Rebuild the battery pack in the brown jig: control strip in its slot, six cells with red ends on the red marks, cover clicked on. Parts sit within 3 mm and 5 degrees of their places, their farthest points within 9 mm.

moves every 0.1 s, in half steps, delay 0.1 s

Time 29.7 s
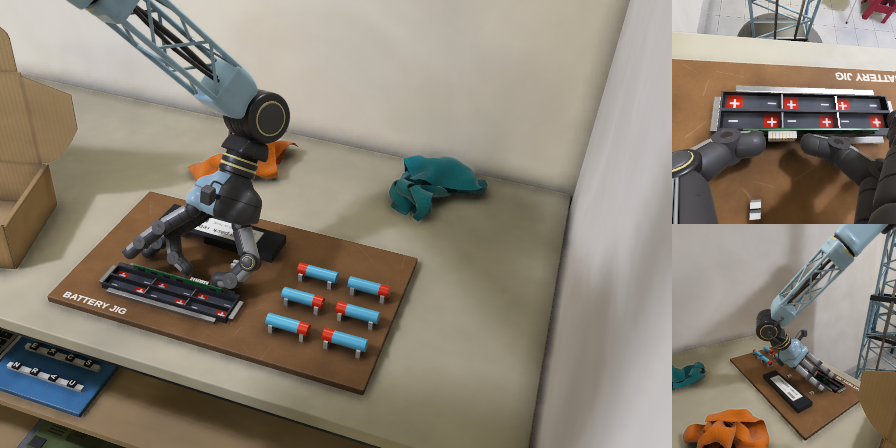C537 R454697476471579447408491538035t500469657i530615665m500527660r470616664e407556473

R502466512511500494500t500501500i500506495r500506495
R500454509521500489500i500508494r500507495
R498452501528502485500i500507495r500506495
R498456496530500484500
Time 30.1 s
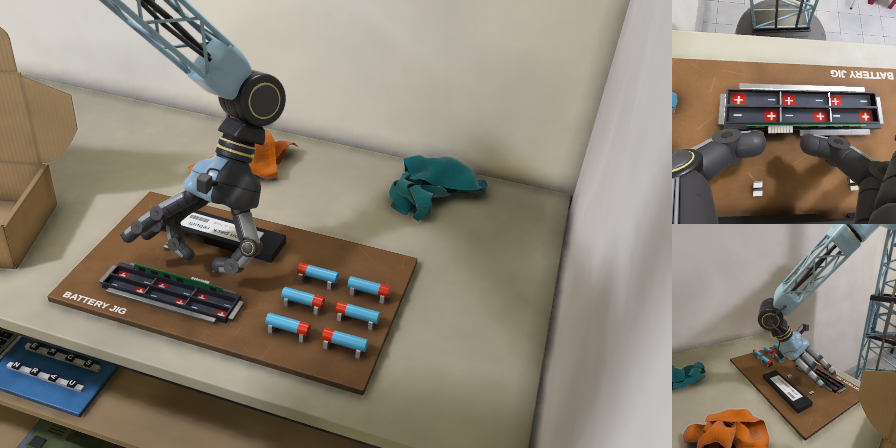C537 R455689478476587458408493538034t500470657i530623658m500527660r470623659e399543478

R499470494525500487500i500501499r500502498
R498484496515500490500r500504496
R499494498506500494500
Ri500502498
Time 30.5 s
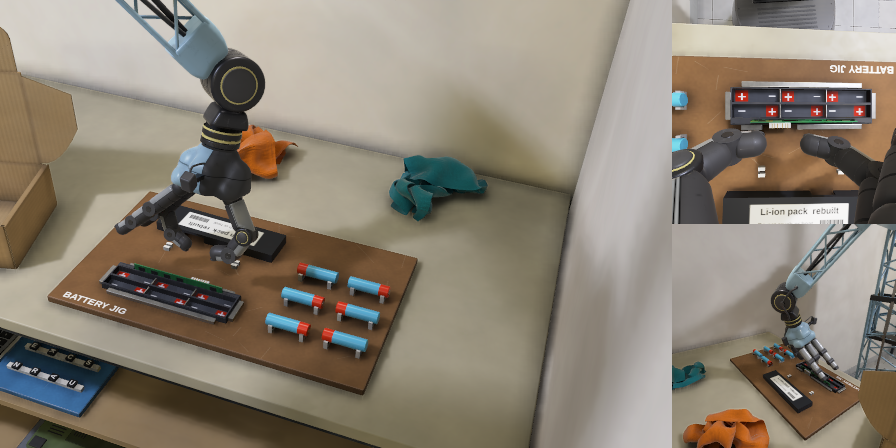C537 R454685478483594469407495537034t500470657i530622659m500527660r470622660e392533481

Ri500503497
hold
hold
Rt500498503i500504496m500503502
Rt500486513m500516512
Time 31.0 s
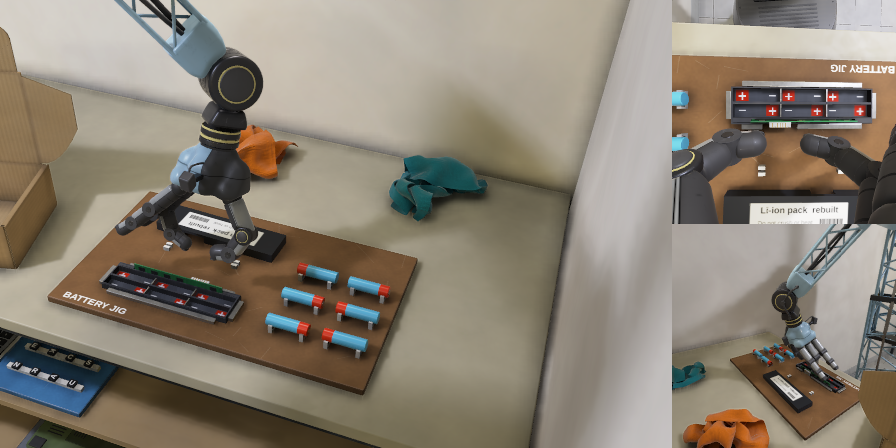C537 R455685478483594469407495537034t500470657i530622660m500527660r470622660e392533481

Rt500463521m500539519
Rt500451517m500548516
Rt500453506m500541506r500503497
Rm500526499
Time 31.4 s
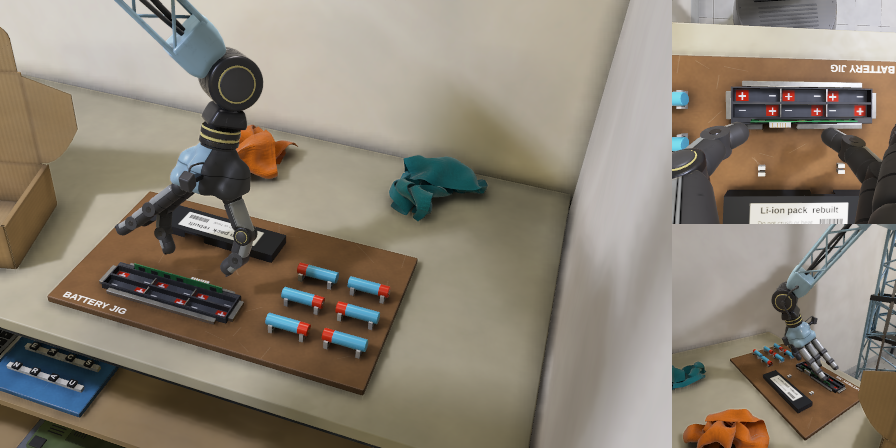C537 R455685478483593469407495537117t500430679i530622659m500571680r470622660e392533481

Rt500484497m500514498
hold
Rr500503497
R502498499t500503500i500503497m500496500r500504496
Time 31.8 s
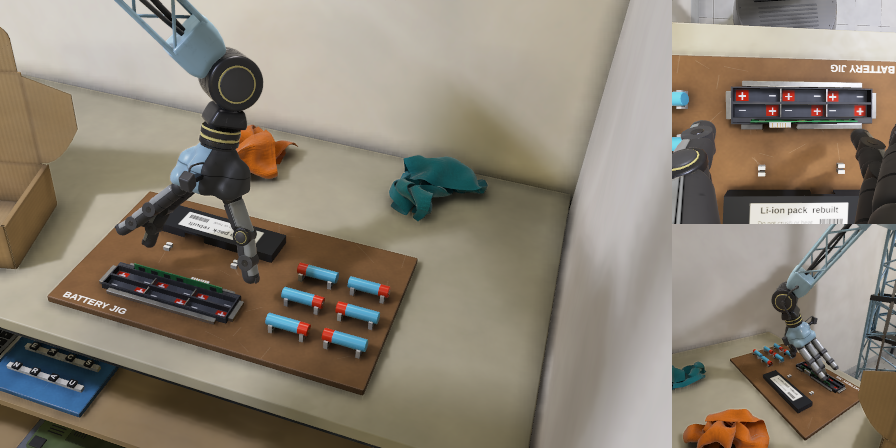C537 R455685478483593469407495537153t500408676i530622659m500591678r470621660e392533481

R504496498502502499500t500507500m500492500r500504496
R509490500502508495500t500509499m500490499
R519480501503518489500t500510499i500503497m500490499
R530472504505528484500t500509499m500490499
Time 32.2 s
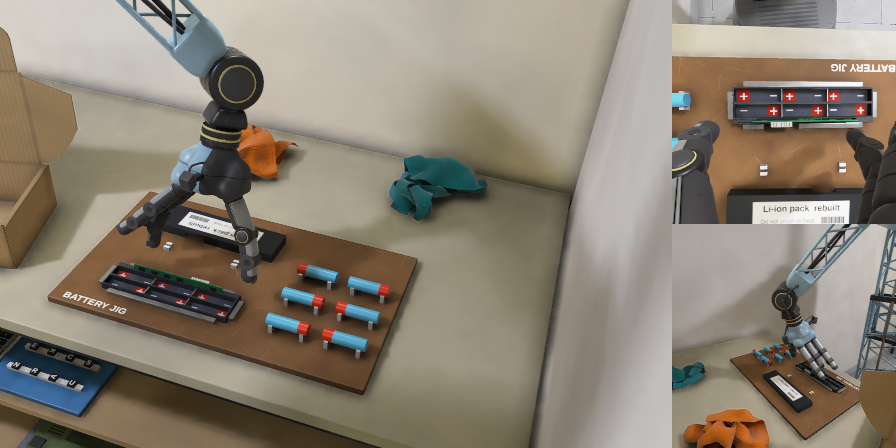C537 R456684478484594470409497540141t500416677i530621660m500581678r470620661e392531481

R540470503506538481500t500508499m500490500
R545476503507544480500t500507499m500490500
R549484503509546479500t500506500m500489500
R549490503511548478500t500507500m500489500
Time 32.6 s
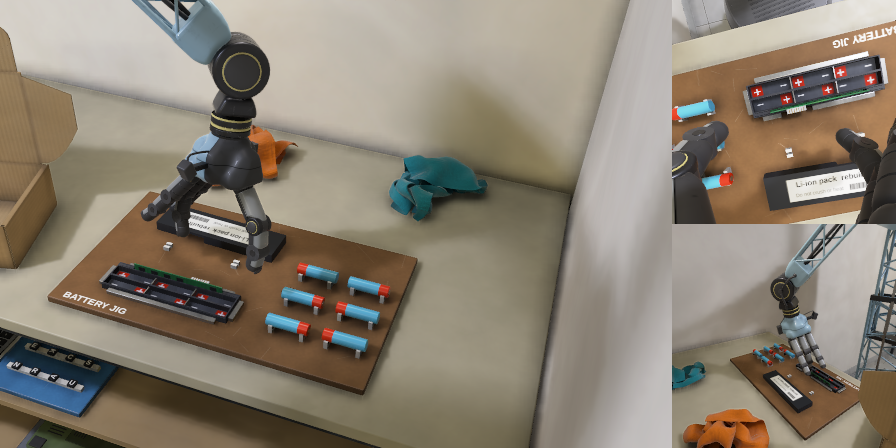C537 R464678479489597479423505564119t500426676i530621661m500568678r470620661e393526482

R550496505511548478500t500508500m500488500
R549500503512548480500t500509500m500488500
R549500503513548482500t500509500m500488500
R549500503516548484500t500509500m500489500
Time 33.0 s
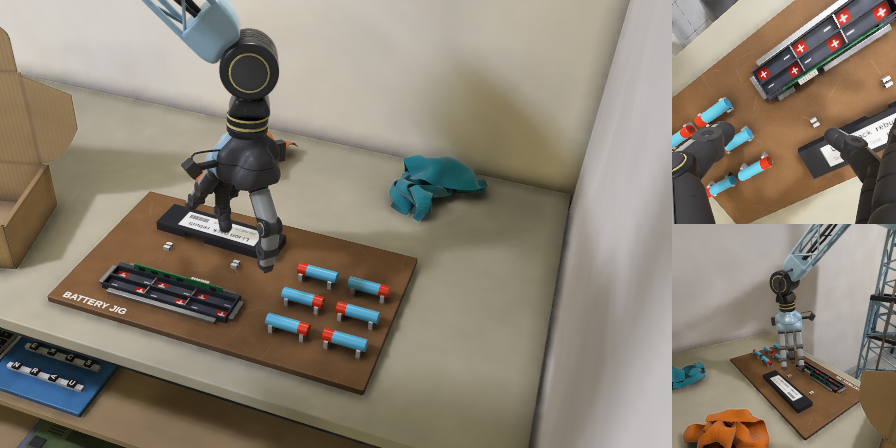C537 R474678480498599488450509586097t500434676i530621661m500554678r470620661e397525482

R549498503516548484500t500509500m500489500
R549500503517548486500t500509500m500489500
R550500505518548488500t500509500m500488500
R551502502518548488500t500509500m500488500
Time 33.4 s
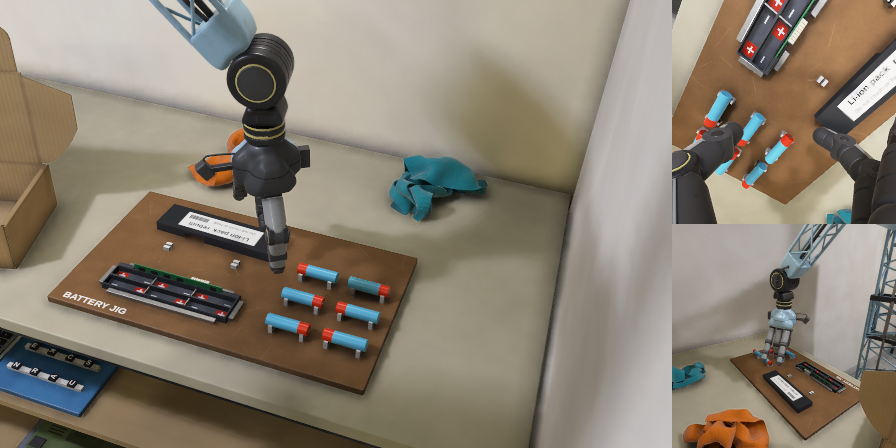C537 R485678480506600499483501599074t500444676i530621661m500541678r470620661e404522482

R549506503519548490500t500510500m500488500
R547514502520546491500t500511500m500489500
R543524504519542494500t500512500m500495500e537518493
R535532502516534496500t500512500m500496500
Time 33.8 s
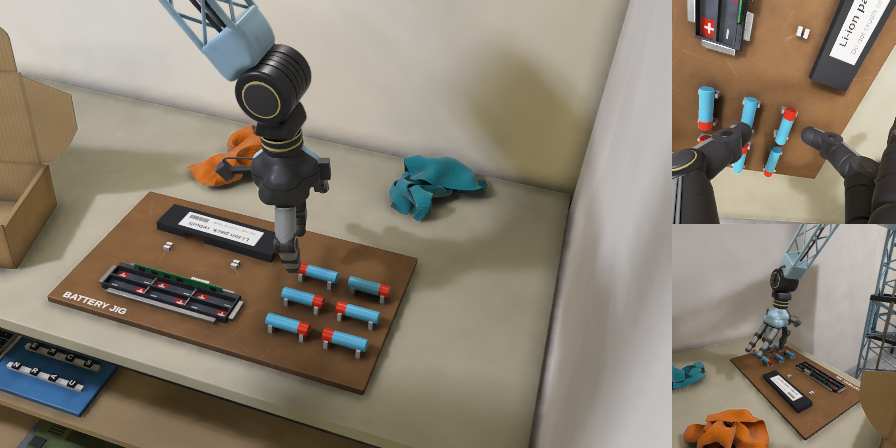C537 R495680481514599510517488598049t500455676i530621661m500527678r470620661e413523481

R525536500512524496500t500512500
R513530502508514498500t500512500
R505522502504506498500t500503499m500496499
R503510501t500511497i500501499m500482494r500502498
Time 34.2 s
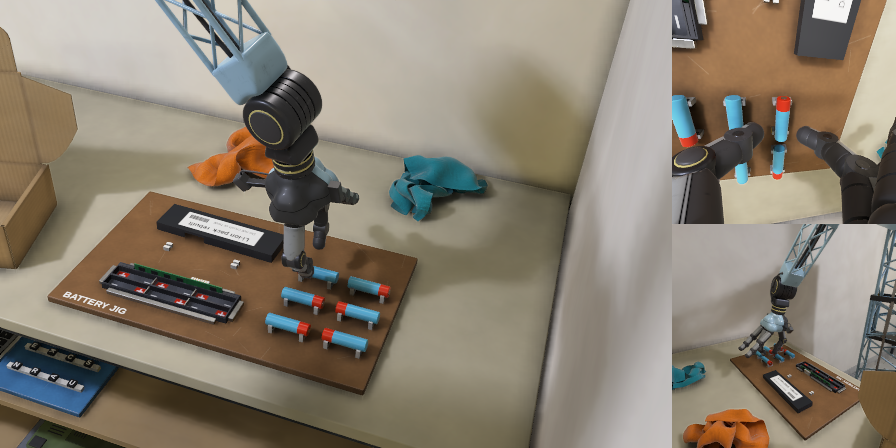C537 R499686482517598514532481593033t500468676i530621661m500524678r470620661e417528480

R500504500t500502500i500504496m500500501r500505496
Rt500504501m500505502
Rr500505496
Ri500503497r500504496
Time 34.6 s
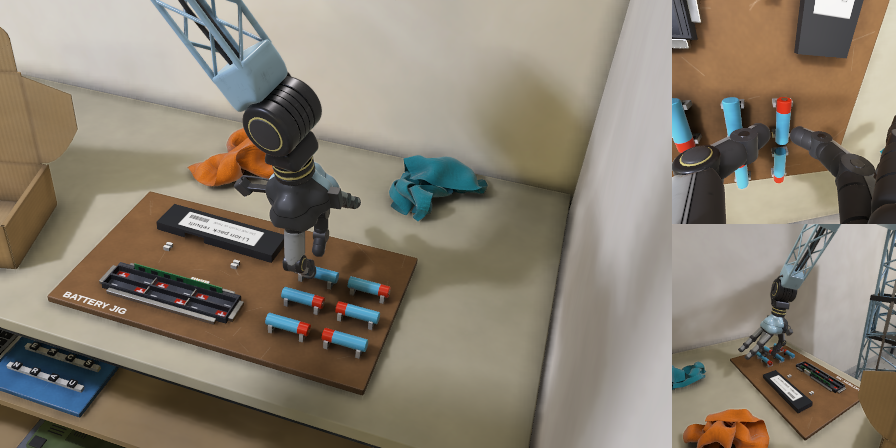C537 R500687482518597514531481593026t500472676i530620661m500522678r470622659e416529480

Rr500502498
R500502500t500501500i500503497
R503506501i500503497
R504516503i500506494
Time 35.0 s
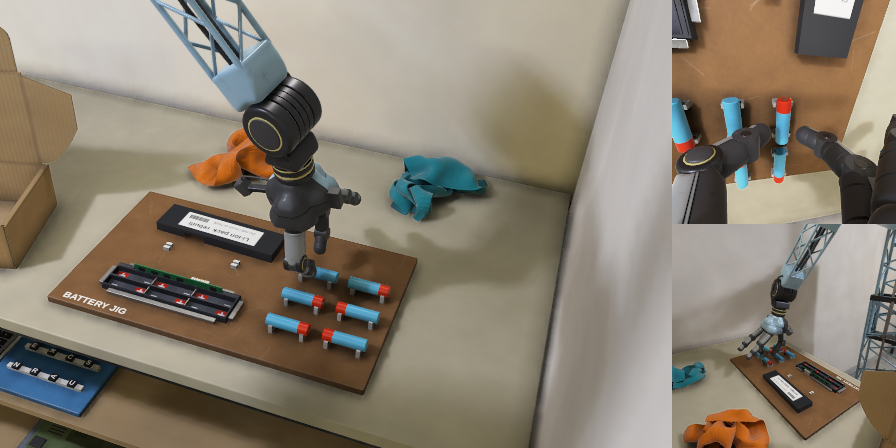C537 R500687482518597514531481593027t500473676i530618663m500524678r470625657e417529480

R504526503i500507494
R504532503
R505530504i500504497e510528493
R504520503i500503497e504518495
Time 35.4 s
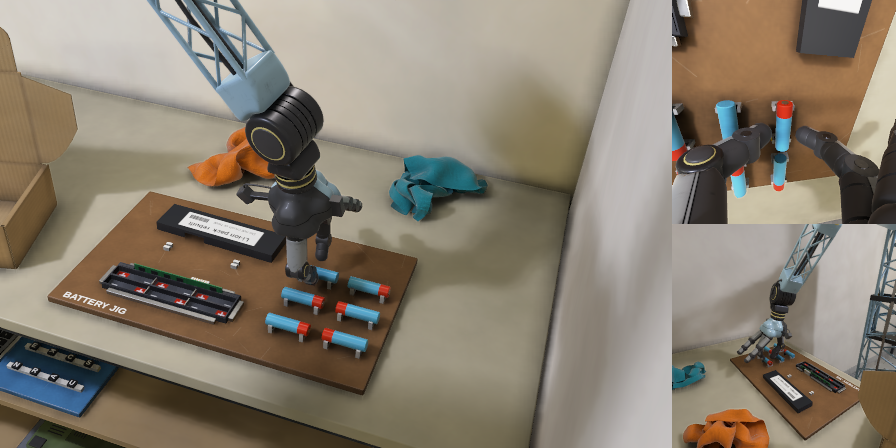C537 R501693482518597514531481593027t500474676i530623659m500524678r470625657e419533479

R503512501e501510497
Re502506499
R500502500
hold
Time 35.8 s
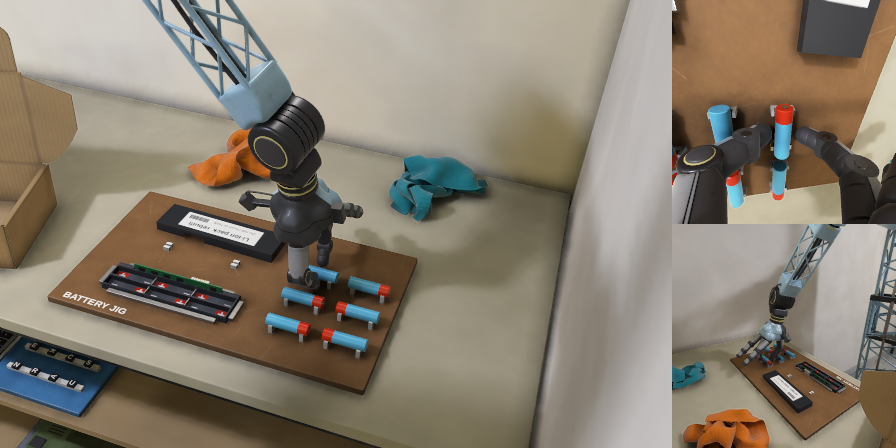C537 R501695483518597514531481593027t500474676i530625657m500524678r470625657e419535478

hold
R500502500500502500500t500504500m500496500
R500502500500504500500t500505500m500495500
Rt500505500m500494500
Rt500505500m500494500
Rt500505500m500494500
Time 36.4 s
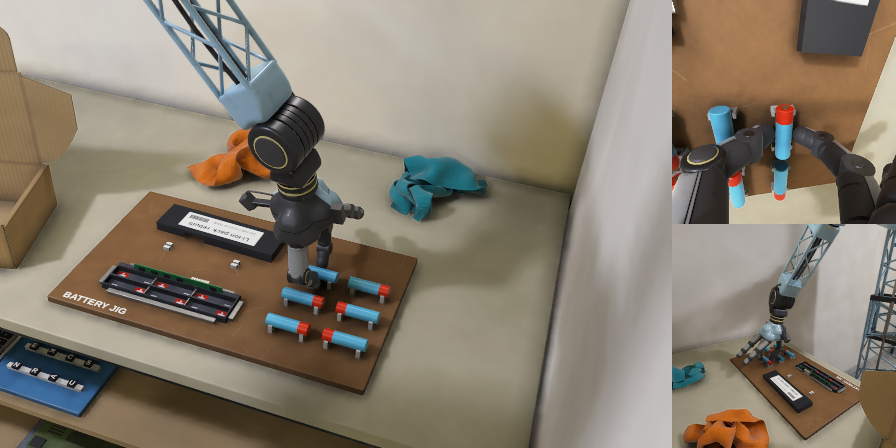C537 R501695483518597514533481592018t500478676i530625657m500519678r470625657e420534478

Rt500501500m500498499
Rt500504498i500498502m500493497r500498502
Rt500507497i500493506m500489495r500493506
Rt500509496i500493506m500486494
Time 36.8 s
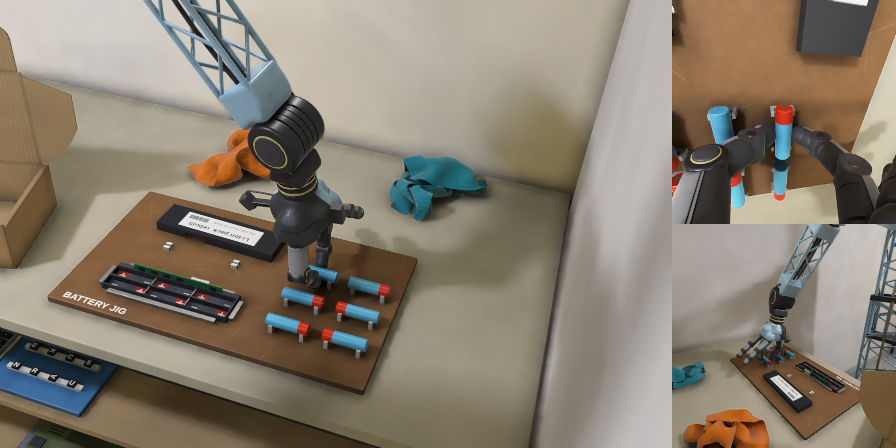C537 R501695483518597514533481592015t500479676i530624658m500517678r470624658e420535478

R500498500t500508497i500492506m500487495r500492506
R500496500t500508497i500492506m500487495r500492506
R500492500i500492506r500492506
R500476500i500492505r500492505
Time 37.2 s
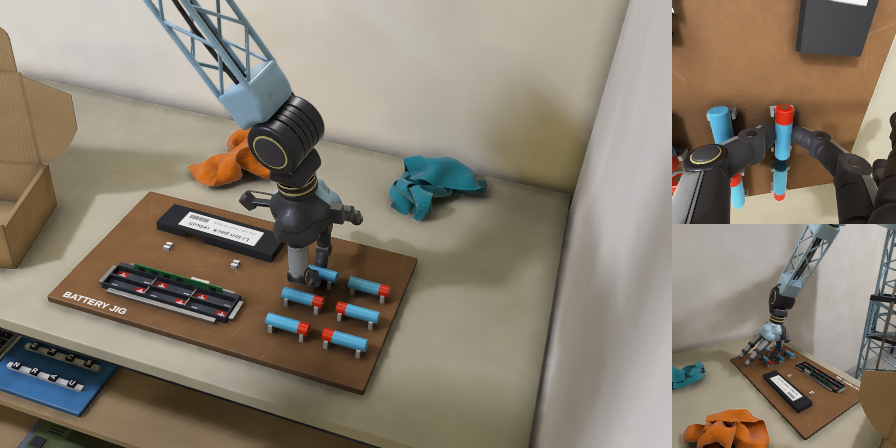C537 R501695483518597514533481592014t500480675i530614665m500517678r470614666e419534478

R497458499i500492505r500492505e489468508
R490444499501500502500i500492505r500492505e479456511
R474442498502500504500i500492505r500492505
R444456497506500506500i500492504r500493504
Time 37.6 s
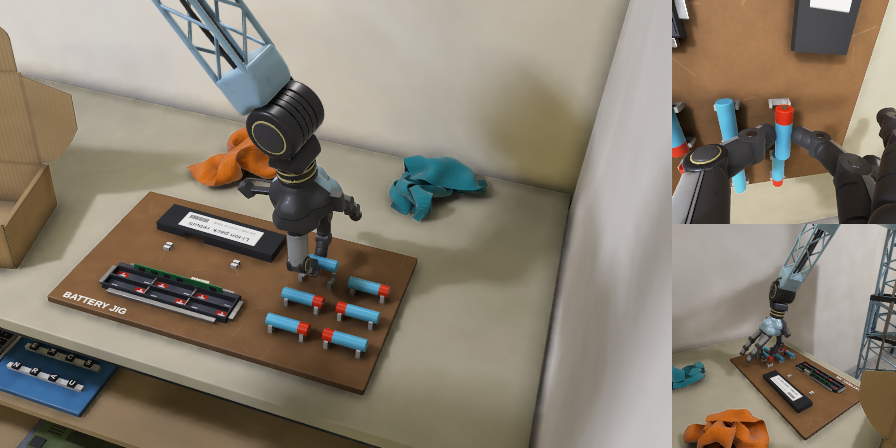C537 R500686482517597514533480592014t500480675i530604672m500517678r470604672e416526480

R415474494508500507500e445468512
R383492490510500510500e428484510
R365498489511500512500i500496501r500498501e420490507
R356500490512500514500e416488505
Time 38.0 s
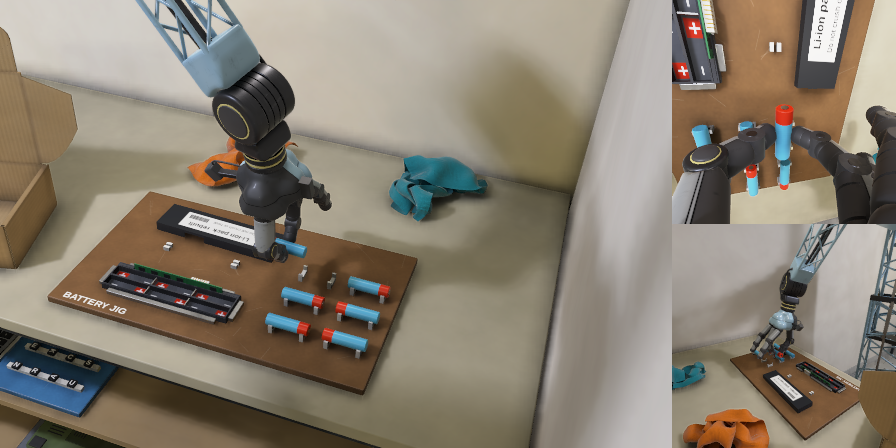C537 R481681481512597521534477591014t500480675i530597675m500517678r470599675e402521483

R356502490512500514500e419494501
R356502490512500514500e419492498
R357504489510500515500e425496495
R367508490510500515500e431498494
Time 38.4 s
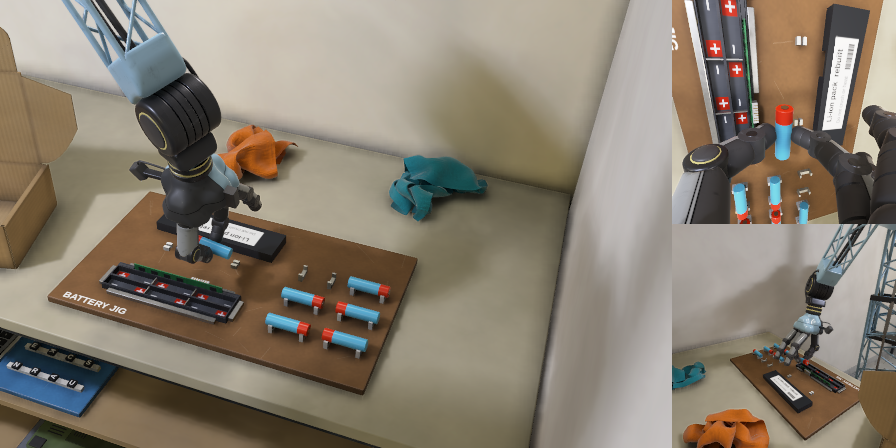C537 R451681480503596529537472589014t500480675i530594676m500517678r470598675e385520482

R382514491509500513500e443508492
R412518493507500510500e459514492
R443518495506500506500
R474514498
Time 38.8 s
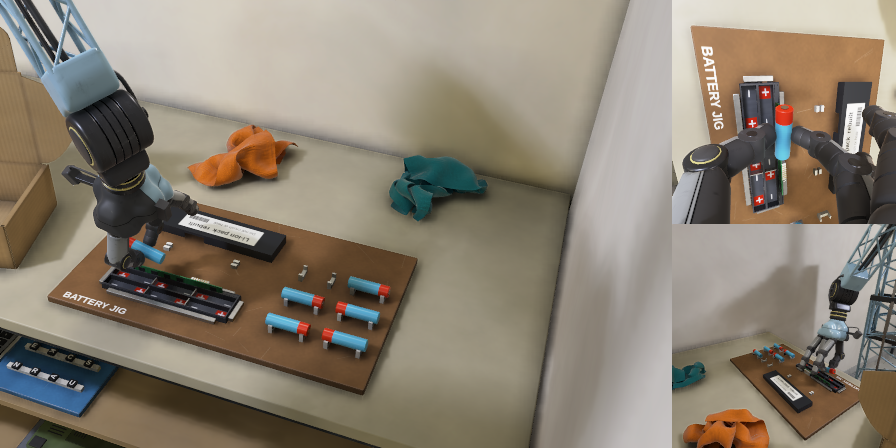C537 R429684478497594535539469587014t500480675i530594676m500517678r470598675e375522481

R491510500
hold
hold
hold
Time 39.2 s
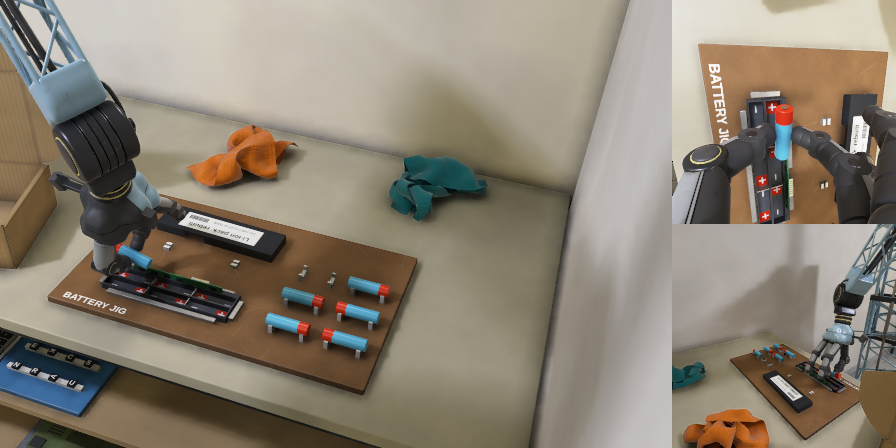C537 R427686478496593535539469587014t500480675i530594676m500517678r470598675e374523480

R501500497
R499504498
R499510498499500498500
R498516501498500496500
R498520501
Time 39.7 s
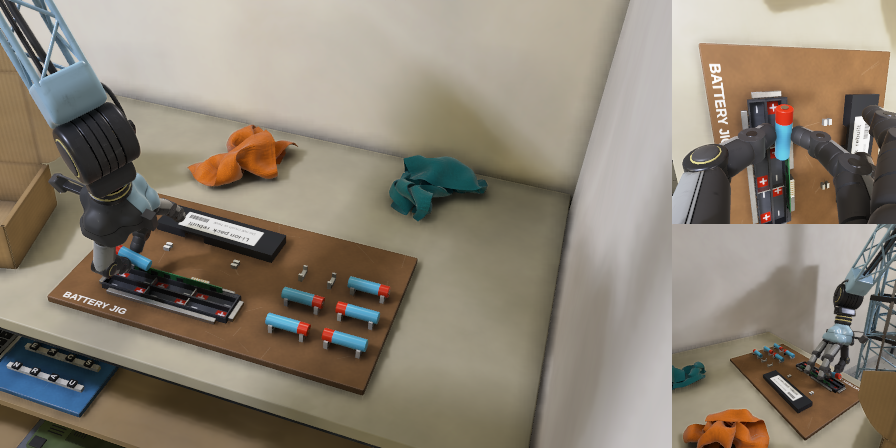C537 R427687478496594535539469587014t500480675i530594676m500517678r470598675e374525480

R498522501
R500520500
R504516498e493522495
R505510497e494514497
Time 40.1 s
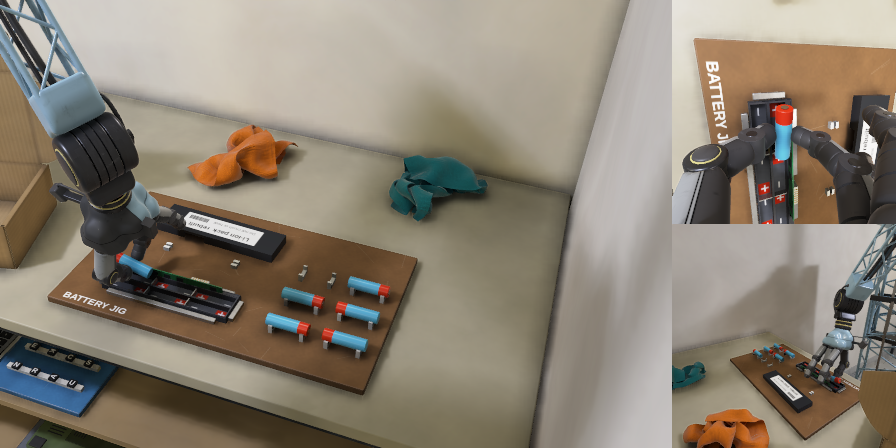C537 R427692478497594534539469587014t500480675i530594676m500517678r470598675e374528480

R505504497e499508498
Re503500501
hold
hold
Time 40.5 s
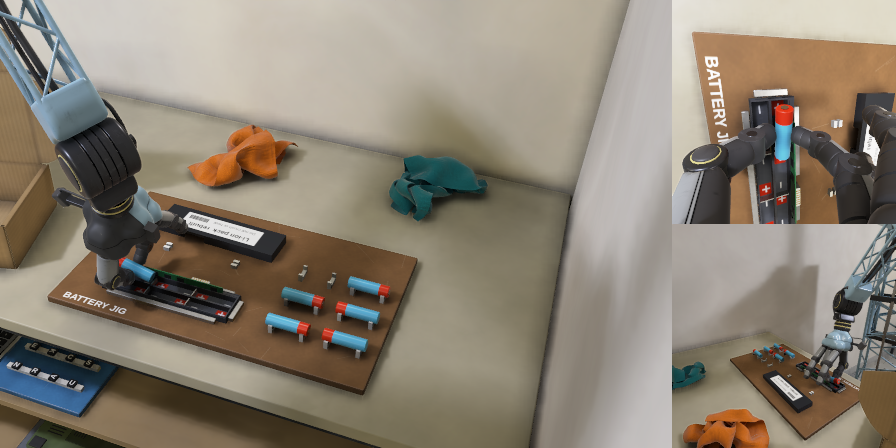C537 R428692478497594535539469587014t500480675i530594676m500517678r470598675e374529479

hold
Rt500506498m500490497
R503502501t500502499m500497499
Rt500499500m500501500
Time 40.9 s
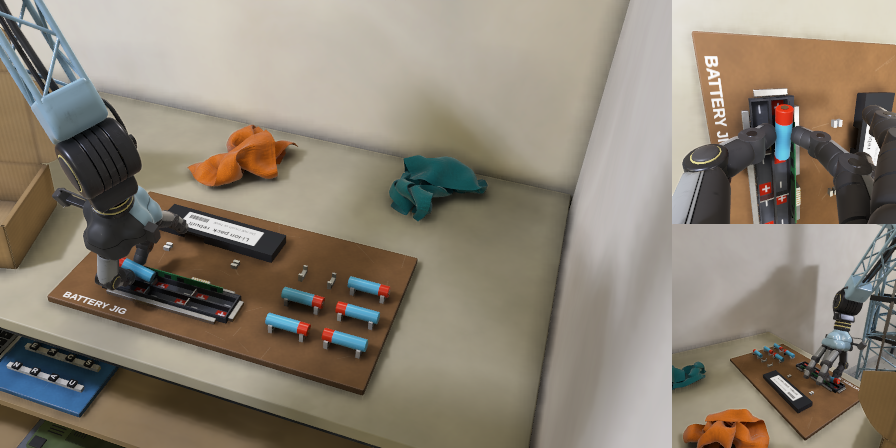C537 R428692478497594535539469587014t500480675i530594676m500517678r470598675e374529479

hold
Rt500499500
Rt500499500m500501500
Rt500497500i500504498m500504500r500503498
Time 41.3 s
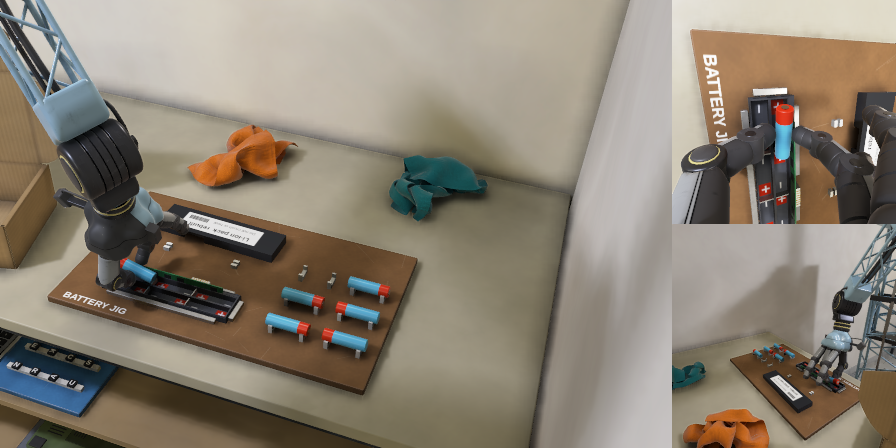C537 R428693478497594534539469587017t500478676i530594676m500519678r470598675e374530479

R500496500t500496500i500511495m500505500r500510494
R500486500i500519490r500516490
R502474499i500517490r500516490
R505462497499500498500i500515490r500515489
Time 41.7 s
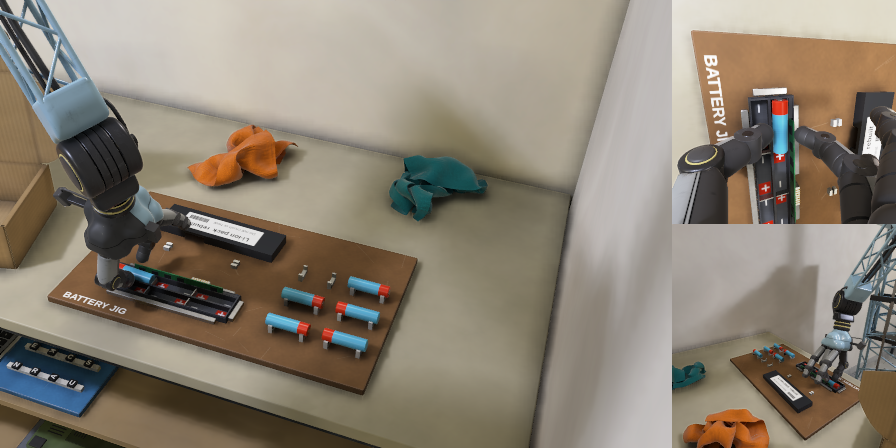C537 R428691478497594535539469587025t500475676i530608669m500523678r470609669e374527480

R514456492t500499500i500512491m500501500r500511491
R537460484498500496500i500509493r500508493
R565474474495500496500i500506495e531492506
R598488463492500493500e549512506
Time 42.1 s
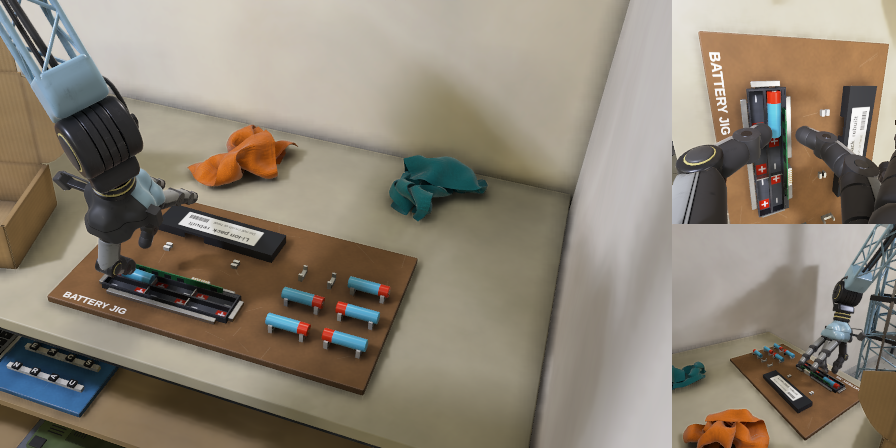C537 R433683476499594534538469587027t500474676i530622659m500524678r470623658e377522481

R620496453491498491500e565522506
R631498447490498490500r500501499e579530503
R634500445490500490500e578530501
R635500447490500490500e576532497
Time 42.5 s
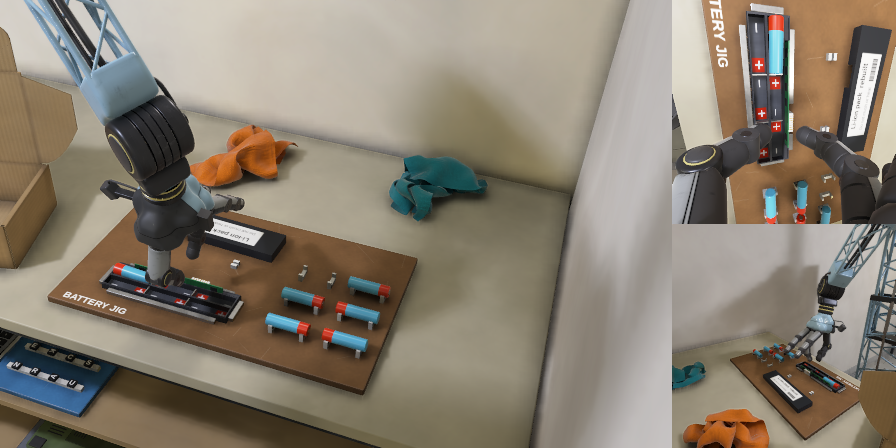C537 R457682466504596528536473589027t500474676i530624657m500524678r470624657e391527482

R635500447490500490500e577532495
R635498447492500489500e578530492
R635500447492500489500e576534489
R629506448490498490500e576538484
